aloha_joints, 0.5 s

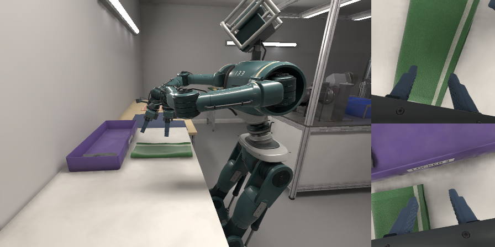R joints 90 41 -102 101 64 -68 69, 545 -178 948, 41 -2 -91, -3 -100 1, 54. L joints 81 1 -88 86 76 -91 84, 420 -82 958, 9 1 -100, -2 -100 -1, 54. Torso joints 433. Base. Camera 433 793 1276, -12 -95 -30, -99 12 1
[1.416, 0.016, -1.532, 1.509, 1.322, -1.595, 1.467, 0.49, 1.565, 0.716, -1.785, 1.761, 1.116, -1.185, 1.197, 0.49, 0.433, 0.000, 0.000, 0.000]

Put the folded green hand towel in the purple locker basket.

[1.364, 0.026, -1.530, 1.601, 1.330, -1.597, 1.576, 0.49, 1.536, 0.722, -1.784, 1.775, 1.079, -1.118, 1.159, 0.49, 0.433, 0.000, 0.000, 0.000]
